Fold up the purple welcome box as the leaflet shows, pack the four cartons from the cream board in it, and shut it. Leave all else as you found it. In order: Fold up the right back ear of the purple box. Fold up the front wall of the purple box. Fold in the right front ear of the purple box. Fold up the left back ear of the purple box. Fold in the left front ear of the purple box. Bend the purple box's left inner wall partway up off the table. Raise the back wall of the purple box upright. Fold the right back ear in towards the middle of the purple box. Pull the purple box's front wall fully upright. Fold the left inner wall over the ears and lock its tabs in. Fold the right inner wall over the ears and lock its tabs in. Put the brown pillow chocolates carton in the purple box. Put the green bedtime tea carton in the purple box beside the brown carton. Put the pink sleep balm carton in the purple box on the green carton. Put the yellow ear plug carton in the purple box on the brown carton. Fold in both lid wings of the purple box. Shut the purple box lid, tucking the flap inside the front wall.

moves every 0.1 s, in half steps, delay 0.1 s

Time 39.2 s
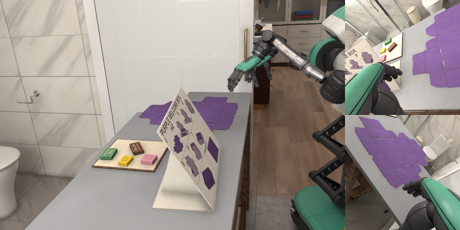C523 R609633674501600500401501487096t515488623i521606624m504606625r487607622l472604602e681626733 L568610583500600500599500512096t515512623i521394624m504394625r487393622l472396602e639598523

hold
R502492499 L502490499e499504504
R502476499e496492495 L503474501e499504515
R503458501501500502500e498478492 L505456503499500503500e502494525
R503446501e500462494 L505444503e505484528
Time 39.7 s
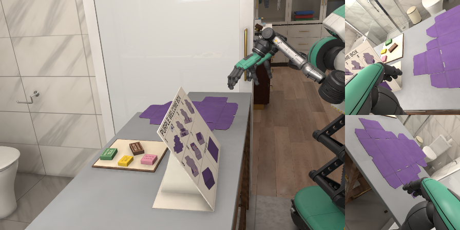C523 R609626674500600500401500487096t515488623i521606624m504606625r487607622l472604602e680624733 L568603583499600500599501512096t515512623i521394624m504394625r487393622l472396602e638598526

R504444499e499450498 L504442501e505478530
R501448497e499452498 L500450500e507476527
R497456499e504454499 L496458499e508476525
R497462499e505460496 L496464499e508480525
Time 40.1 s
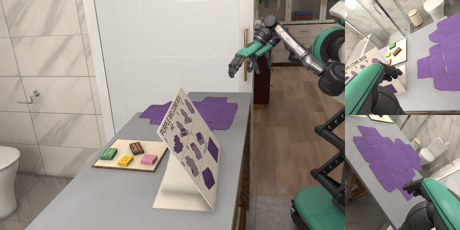C523 R609616674500600500401500487096t515488623i521606624m504606625r487607622l472604602e680613732 L569593583499600500599501512096t515512623i521394624m504394625r487393622l472396602e640593532

R498472501e507468496 L498474501e510486524
R498490501499500498500e504488494 L498492501e507502521
Le502510512
L498506501501500497500
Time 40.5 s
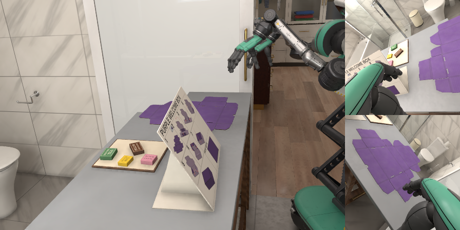C523 R609614674501600500401501487096t515488623i521606624m504606625r487607622l472604602e681609731 L568591583500600500599500512096t515512623i521394624m504394625r487393622l472396602e641592536

L497498499
L500494500500500500500
hold
B502501497
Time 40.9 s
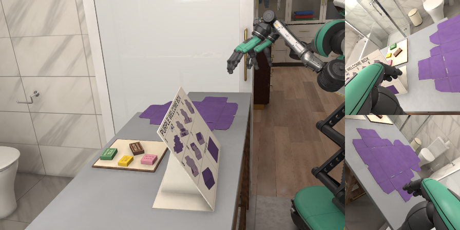C523 R609613674501600500401501487096t515488623i521606624m504606625r487607622l472604602e681610731 L568591583500600501599500512096t515512623i521394624m504394625r487393622l472396602e641592537

B507503492
B514505486
B520508480
B525510474
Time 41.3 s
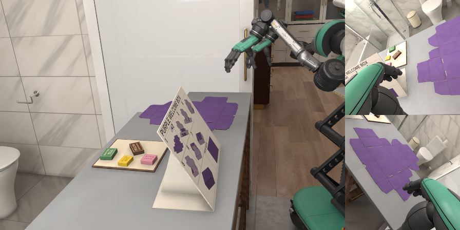C523 R607613675501600500400501491096t515488623i521606624m504606625r487607622l472604602e681610730 L563590587500600500600500509096t515512623i521394624m504394625r487393622l472396602e634592537

L497502497 B529511468
B533512464
B536514461
B539515459
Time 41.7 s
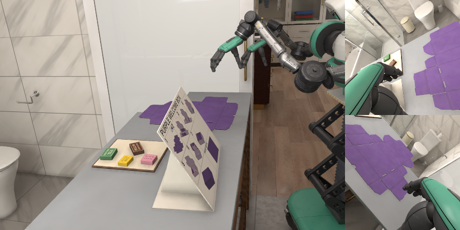C523 R600613680501600500400501503096t515488623i521606624m504606625r487607622l472604602e680610726 L546590597500600500600500497096t515512623i521394624m504394625r487393622l472396602e614592539

B541515457
B541515456
B541515456
B540514457
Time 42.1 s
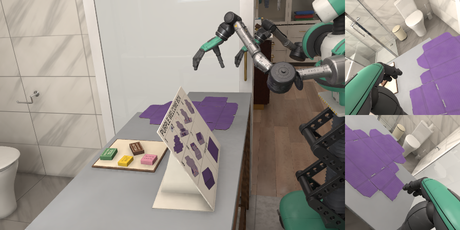C523 R594613685501600500401501514096t515488623i521606624m504606625r487607622l472604602e678610722 L530591609500600500599500486096t515512623i521394624m504394625r487393622l472396602e589592544

B538514459
B535513462
B532512466
B528511470
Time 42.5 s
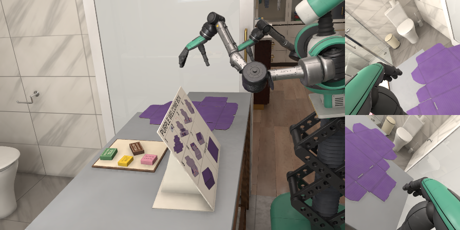C523 R588613691501600500403501525096t515488623i521606624m504606625r487607622l472604602e677610718 L517591623501600500597500474096t515512623i521394624m504394625r487393622l472396602e567592552

B523509475
B517507481
B511504488
B506502494
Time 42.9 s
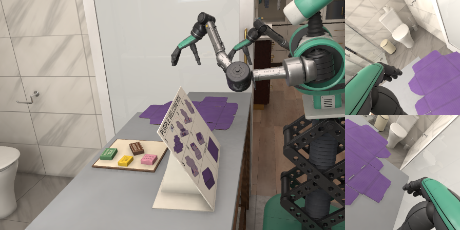C523 R586613695501600500405501531096t515488623i521606624m504606625r487607622l472604602e676610716 L510591631501600500595499469096t515512623i521394624m504394625r487393622l472396602e557592557

hold
hold
hold
hold
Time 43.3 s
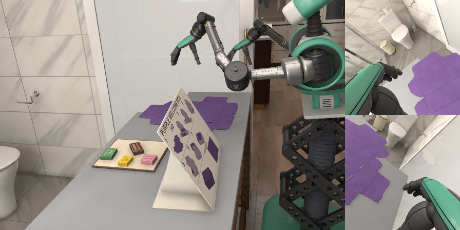C523 R586613695501600500405501531096t515488623i521606624m504606625r487607622l472604602e675610716 L510590631500600500595500468096t515512623i521394624m504394625r487393622l472396602e556592557

hold
hold
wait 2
Lm500503500
Li498500500m500520498r500513502l500503502
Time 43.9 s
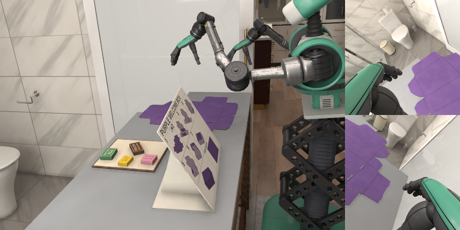C523 R586613695501600500405501531096t515488623i521606624m504606625r487607622l472604602e675610716 L510591631500600500595500469096t515512623i521394624m504394625r487393622l472396602e556592557

Li496500500m500547483r500540494l502524507
Li495500500m502556459r502561468l506556494
Lm502540454r503552450l507561465
Li498500500m502516467r502525452l504539454
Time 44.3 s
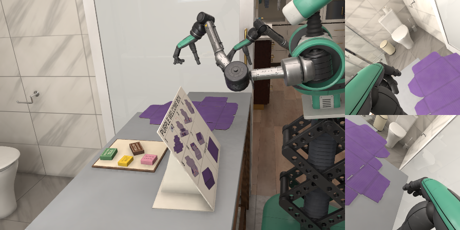C523 R586613695501600500405501531096t515488623i521606624m504606625r487607622l472604602e675610716 L510591631500600500595500469072t515512623i516396624m506455582r490459583l478459585e556592557

Lr501505473l502510464
Lm500500496l500500488
Ll501500497
Rm500497500 Lm500500499l501500498
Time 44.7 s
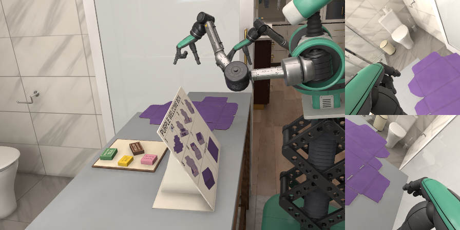C523 R586613695501600500405501531096t515488623i521606624m504606625r487607622l472604602e675610716 L510591631500600500595500469072t515512623i516395624m506456575r490460566l479462562e556592557

Ri498500500m500480498r500487501l500497502 Ll500499497
Ri496500500m501453483r500460494l502476507
Ri495500500m502444459r502439468l506444494
Rm502460454r503449451l507439465
Ri498500500m501484467r502475452l504461454
